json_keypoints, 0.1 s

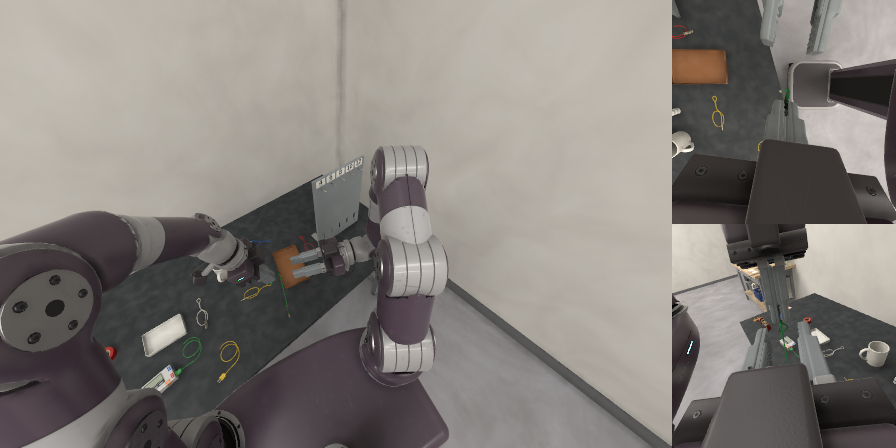R 332 -75 501, 18 98 -7, 98 -18 1, 31. L 340 1 493, -7 -36 -93, -99 17 1, 3. Base. Camera 12 -35 1028, 59 -29 -76, -44 -90 0
{"right": {"points": [310.7, -193.2, 509.0, 307.0, -70.8, 500.6, 357.2, -79.9, 501.0]}, "left": {"points": [348.6, 44.5, 604.4, 329.2, 3.0, 492.9, 351.5, -0.8, 492.8]}, "base": [0.0, 0.0, 0.000]}

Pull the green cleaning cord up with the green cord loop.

{"right": {"points": [311.5, -192.6, 509.4, 307.7, -70.3, 501.0, 358.0, -79.3, 501.4]}, "left": {"points": [349.2, 44.7, 604.8, 331.0, 3.1, 493.3, 350.7, -0.3, 493.2]}, "base": [0.2, -0.1, 0.000]}
